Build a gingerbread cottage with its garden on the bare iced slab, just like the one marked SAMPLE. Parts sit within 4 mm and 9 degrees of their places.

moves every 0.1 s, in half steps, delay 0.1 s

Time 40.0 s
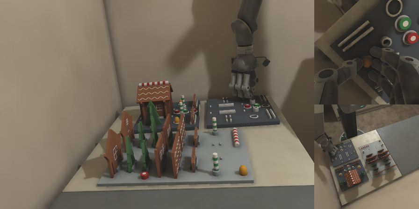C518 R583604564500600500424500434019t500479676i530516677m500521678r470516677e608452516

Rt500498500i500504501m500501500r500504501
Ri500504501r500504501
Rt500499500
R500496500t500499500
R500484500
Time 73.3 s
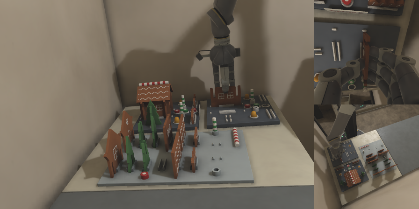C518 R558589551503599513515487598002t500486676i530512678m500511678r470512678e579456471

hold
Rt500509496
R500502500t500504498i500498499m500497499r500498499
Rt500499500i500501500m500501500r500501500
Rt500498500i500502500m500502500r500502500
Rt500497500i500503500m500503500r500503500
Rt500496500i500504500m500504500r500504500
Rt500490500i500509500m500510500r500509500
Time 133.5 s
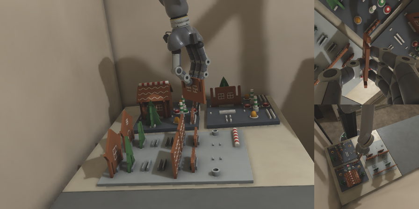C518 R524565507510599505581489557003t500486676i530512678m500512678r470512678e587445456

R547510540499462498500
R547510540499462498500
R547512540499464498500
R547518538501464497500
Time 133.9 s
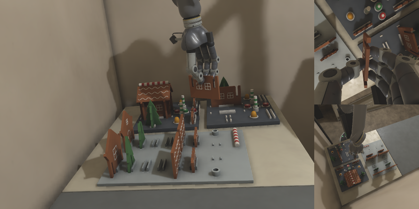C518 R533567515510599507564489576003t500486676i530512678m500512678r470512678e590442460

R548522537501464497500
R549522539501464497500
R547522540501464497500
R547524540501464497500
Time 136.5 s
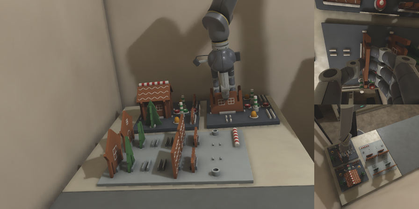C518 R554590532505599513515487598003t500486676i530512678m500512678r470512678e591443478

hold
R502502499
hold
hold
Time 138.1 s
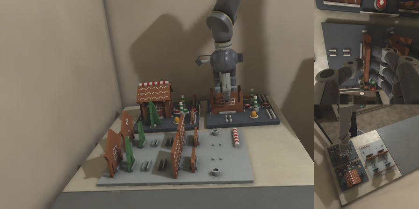C518 R554590532502599513515487598013t500481676i530517678m500517678r470518678e593443479

R501476502
R502458510
R504444522
R508444549m500501500
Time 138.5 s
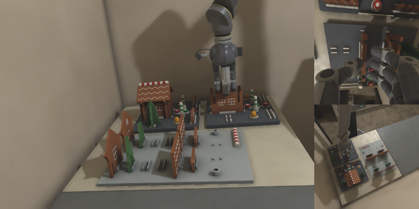C518 R555583533502599513515487598013t500481676i530518678m500517678r470518678e595440477

R514454575502500499500
R516462590
R517468592
R517476592502502499500
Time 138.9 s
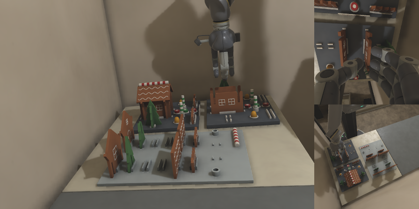C518 R558573552502599514515486598014t500481676i530518678m500518678r470518678e601438484

R516486590
R514504575e502518546
R510518555503500501500
R505524529
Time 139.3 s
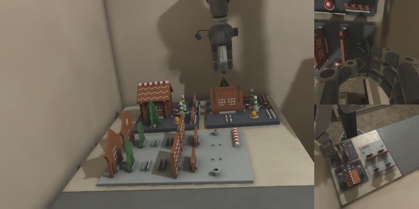C518 R561573569503599515516485598014t500481676i530518678m500518678r470518678e600442494

R501522506
R499512498
hold
hold
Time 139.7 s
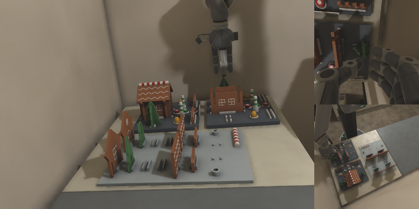C518 R561576570502599515516484598014t500481676i530518678m500518678r470518678e599444495

hold
R496516497
R493532494
R496532495
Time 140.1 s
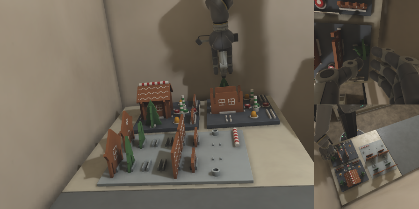C518 R560579569502599515516484598014t500481676i530518678m500518678r470518678e598446496

R499522498
R502512499
hold
hold
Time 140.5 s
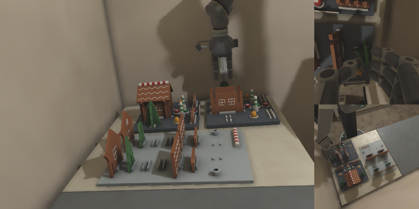C518 R560583569502599515516484598014t500481676i530518678m500518678r470518678e597447497

hold
Rt500505500i500495500m500496500r500496500
Rm500495500r500495500
Rt500505500i500494500r500495500
Rt500505500i500494500m500495500r500495500
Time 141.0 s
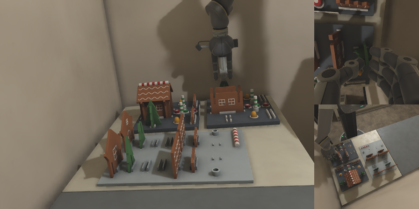C518 R560583569502599515516484597006t500485676i530513678m500514678r470514678e597447497

Rt500505500i500494500m500495500r500495500
Rt500501500i500495500m500500499r500495500
Rt500502499i500499499m500498499r500499499
R500500500t500505498i500499499m500496498r500500499
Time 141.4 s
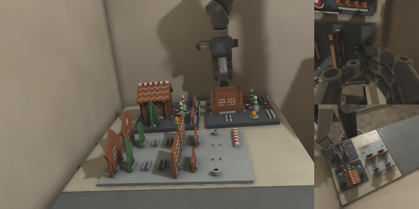C518 R560582569502599516516484597004t500486676i530508678m500514678r470509678e597447497

Rt500508496i500498498m500494498r500499498
Rr500498499
Rt500507497m500493498
hold
hold
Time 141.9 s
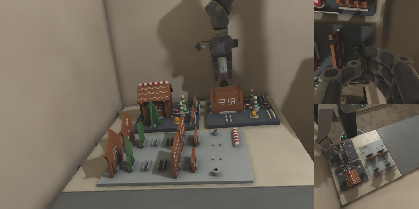C518 R560582569502599516516484597003t500488675i530506677m500514678r470507676e597447497

R499498498
hold
R500498496
R500500496
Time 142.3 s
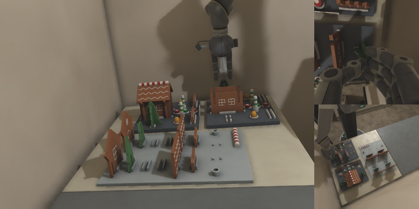C518 R560582569502599516516484597003t500489675i530506676m500514679r470507676e597447496

hold
R499500498
hold
hold
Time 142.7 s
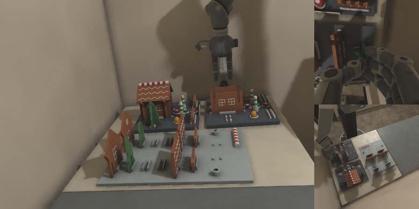C518 R560582568502599516516484597003t500489675i530506676m500514679r470507676e597447496

hold
hold
R502500499
R502502499
hold
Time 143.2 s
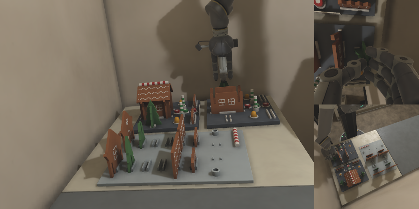C518 R560582568502599516516484597003t500489675i530506676m500514679r470507676e597447496

Rt500505498m500491497
hold
hold
hold
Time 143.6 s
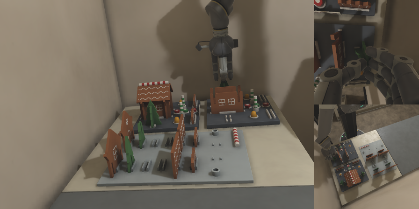C518 R560583568502599515516484597002t500488675i530506676m500514679r470507676e597447496

R499502498
R499506498
R499508498
R500508500
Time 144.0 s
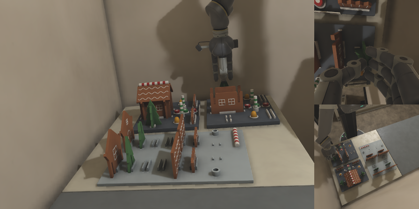C518 R560583568502599515516484597002t500488675i530506676m500514679r470507676e596447496

R500506500
R502504499
hold
R500502500
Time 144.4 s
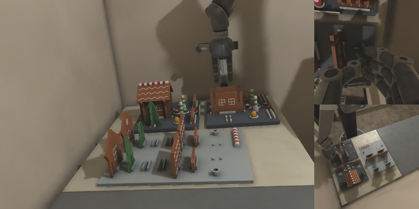C518 R560584568502599516516484597002t500488675i530506676m500514679r470507676e596448497

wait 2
Rt500502499m500496498
Rt500499500m500499500
Rt500498500i500502500m500502500r500502500
Rt500497500i500503500m500503500r500503500
Rt500496500i500505500m500504500r500505500
Rt500495500i500507501m500504500r500506501
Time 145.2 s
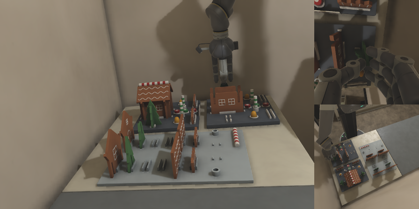C518 R560585568502599515516484597008t500486675i530508676m500517679r470510676e596448497

Rt500495500i500507501m500501499r500506501
Ri500506501m500499499r500505501
Ri500504501
Rm500499500
